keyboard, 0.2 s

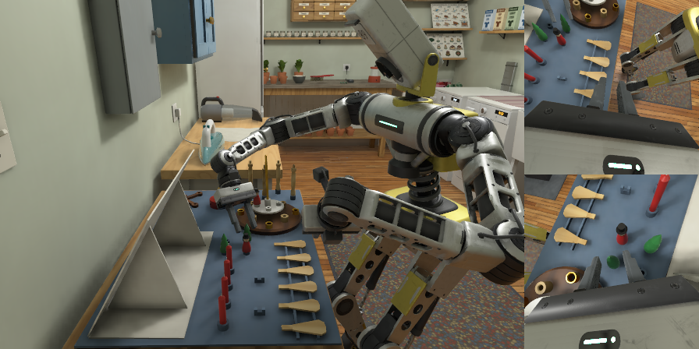R -49 504 911, 34 74 -58, -86 0 -51, 39. L 133 401 695, -1 71 70, 100 0 1, 21. Base. Camera 562, 0 35 94, 100 0 0

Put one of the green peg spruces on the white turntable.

R> f21
